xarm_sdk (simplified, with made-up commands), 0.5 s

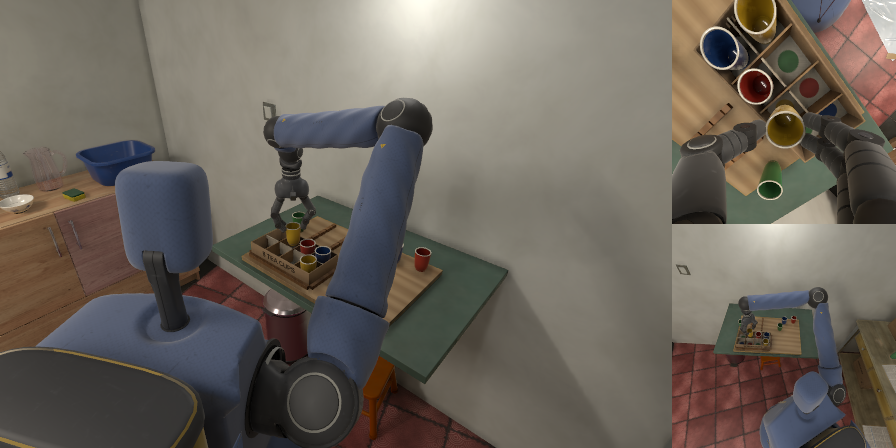R 765 51 141, 0 0 -100, -32 95 0, 44, tips 0 -34 176, 15 33 178, -15 33 178. Camera -330 -344 803, 85 19 -49, 23 -97 2
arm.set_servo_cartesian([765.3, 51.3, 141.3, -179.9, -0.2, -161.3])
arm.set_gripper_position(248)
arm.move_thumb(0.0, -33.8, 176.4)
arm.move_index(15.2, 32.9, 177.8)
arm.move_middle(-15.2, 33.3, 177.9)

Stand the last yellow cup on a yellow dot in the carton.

arm.set_servo_cartesian([765.8, 51.6, 100.8, -179.9, -0.2, -161.3])
arm.set_gripper_position(166)
arm.move_thumb(0.0, -21.8, 173.4)
arm.move_index(15.2, 24.5, 175.8)
arm.move_middle(-15.2, 24.0, 176.0)
